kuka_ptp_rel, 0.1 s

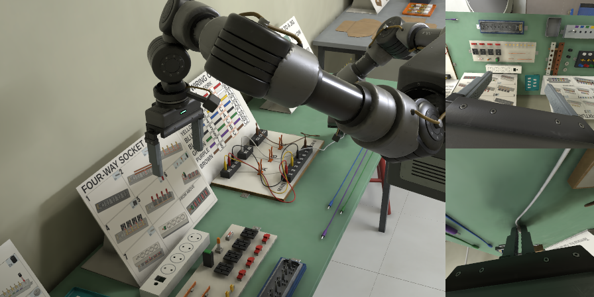R joints 79 34 -132 71 -55 -32 -158, 578 -519 16, 27 -59 -77, 91 41 0, 8. L joints 150 51 -142 103 -83 32 127, 450 471 429, 0 0 -100, 0 100 0, 110. Torso joints 799. Base. Camera -252 1170 998, 56 -67 -49, -78 -62 -5

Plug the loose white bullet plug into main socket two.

R: PTP_REL {A1 0.21, A2 0.11, A3 0.04, A4 0.35, A5 -0.24, A6 -0.09, A7 0.15}
R: GRIP(0.0)
